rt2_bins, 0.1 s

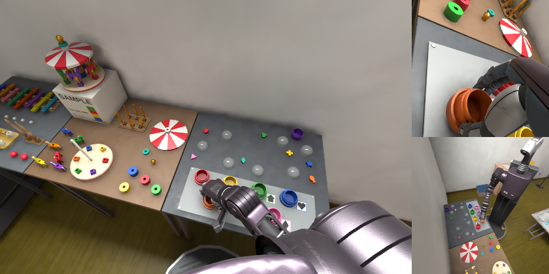R 309 -114 31, 0 1 -100, 94 34 1, 41, tips 13 12 104, 21 65 105, 5 66 105, -9 35 47, -18 35 43. Base. Head -20 54. Camera 118 -27 679, 55 -20 -81, -34 -94 0

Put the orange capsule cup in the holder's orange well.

0 128 128 127 128 128 128 174 127 122 129 128 131 128 128 131 129 128 128 128 128 128 128 128 128 128 128 128
